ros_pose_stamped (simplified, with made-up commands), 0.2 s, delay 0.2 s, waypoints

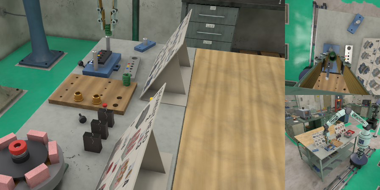R 862 -404 1041, -2 0 -100, 1 -100 0, 33. Base. Camera -358 -855 1515, 81 18 -56, 23 -97 2
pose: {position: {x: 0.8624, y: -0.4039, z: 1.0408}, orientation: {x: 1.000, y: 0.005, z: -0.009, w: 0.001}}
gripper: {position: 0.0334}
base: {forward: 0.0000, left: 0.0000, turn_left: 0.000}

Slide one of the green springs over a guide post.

pose: {position: {x: 0.8824, y: -0.3929, z: 1.0348}, orientation: {x: 1.000, y: 0.006, z: 0.001, w: -0.001}}
gripper: {position: 0.0224}
base: {forward: -0.0003, left: 0.0000, turn_left: 0.000}
